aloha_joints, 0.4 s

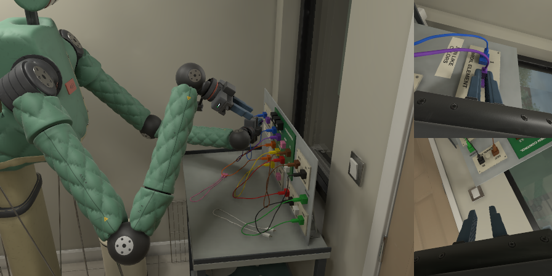R joints 33 33 -12 133 22 -101 45, 736 -299 510, 83 -4 -56, 17 97 19, 24. L joints 35 17 -46 87 -56 -98 -11, 896 220 244, 58 82 0, 0 0 100, 9. Torso joints 914. Base. Camera 501 -1434 983, 8 90 -44, 99 -10 -2
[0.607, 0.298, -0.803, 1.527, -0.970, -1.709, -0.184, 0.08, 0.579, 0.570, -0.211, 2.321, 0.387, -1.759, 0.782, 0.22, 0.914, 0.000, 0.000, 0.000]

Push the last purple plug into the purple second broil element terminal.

[0.620, 0.288, -0.797, 1.496, -0.968, -1.704, -0.179, 0.00, 0.580, 0.569, -0.212, 2.321, 0.387, -1.760, 0.782, 0.22, 0.914, 0.000, 0.000, 0.000]
